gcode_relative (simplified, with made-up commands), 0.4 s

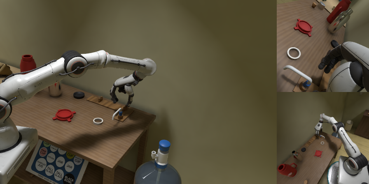R 559 -449 118, 6 -2 -100, 34 94 0, 62, tips 21 24 176, 34 108 178, 9 108 178, -14 57 93, -31 56 85. Base. Camera -750 -604 877, 89 4 -46, 10 -99 10

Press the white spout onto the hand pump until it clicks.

G91 G1 X-4.6 Y1.0 Z-8.7 A0.0 B0.0 C0.0 S55.4
M100 (thumb) -0.1 4.9 0.0
M100 (index) 0.0 -5.9 0.0
M100 (middle) 0.0 -6.7 0.0
